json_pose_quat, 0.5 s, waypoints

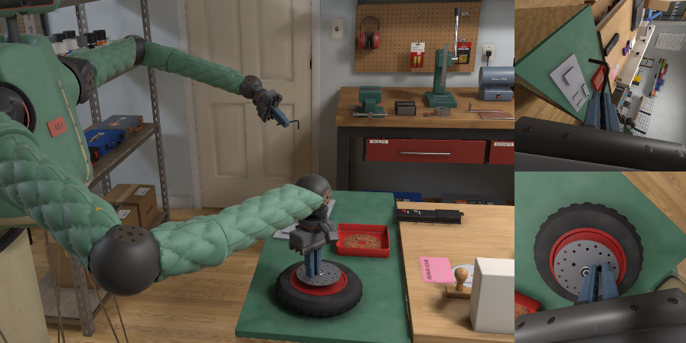R 807 -173 84, 0 0 -100, -72 -69 -1, 8. L 717 530 252, 63 -61 -48, 29 -40 87, 4. Base. Camera 798 -1341 809, -9 93 -37, 100 8 -4
{"right": {"position": [0.807, -0.173, 0.084], "rotation": [0.003, -0.919, 0.394, -0.002], "gripper": 0.008}, "left": {"position": [0.717, 0.530, 0.252], "rotation": [0.458, 0.806, 0.303, 0.220], "gripper": 0.004}, "base": [0.000, 0.000, 0.000]}

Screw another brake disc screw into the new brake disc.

{"right": {"rotation": [0.002, -0.588, 0.809, -0.001], "gripper": 0.000}, "left": {"position": [0.717, 0.531, 0.252], "rotation": [0.459, 0.806, 0.301, 0.223], "gripper": 0.000}}
